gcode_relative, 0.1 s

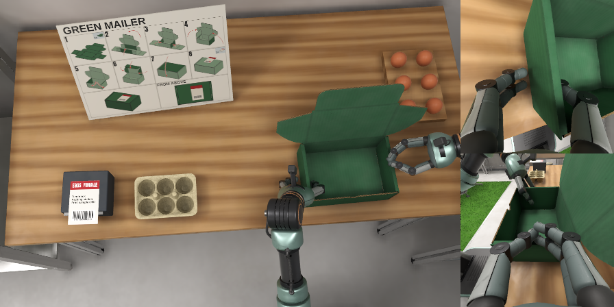R 614 -113 112, -2 92 -40, 100 3 1, 0, tips 0 -7 145, 12 2 146, -12 2 145. L 590 115 45, 44 -37 -82, -19 -93 32, 32, tips 0 25 145, 12 -24 146, -12 -24 146. Base. Camera 316 343 1322, 29 -3 -96, -11 -99 0

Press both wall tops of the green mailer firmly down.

T1 G91 G1 X0.1 Y0.2 Z4.4
